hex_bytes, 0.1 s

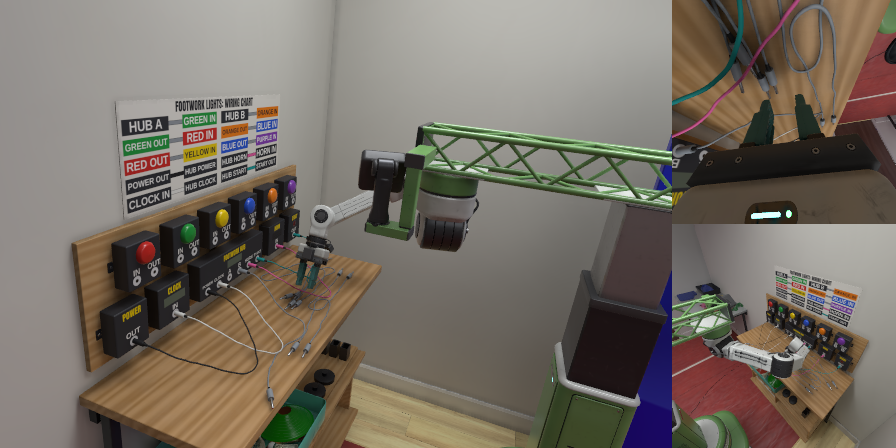R -44 669 1304, -18 91 -38, 91 0 -42, 32. Base. Camera 753, 3 33 94, 100 -9 0

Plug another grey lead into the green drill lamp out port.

7D37F385C7F3867803C98800800800
